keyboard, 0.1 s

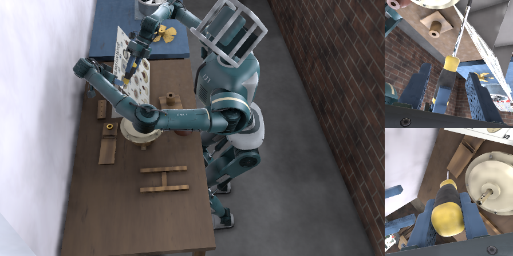R -239 1035 1196, -40 77 -50, 49 64 59, 29. L -292 1021 1113, 38 76 53, -82 1 57, 46. Base. Camera 1371, 2 76 64, 100 -3 0

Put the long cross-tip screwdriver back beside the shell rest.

R> a5 r1 w1 k2 q2 j1 x29 L> a1 r1 w7 l1
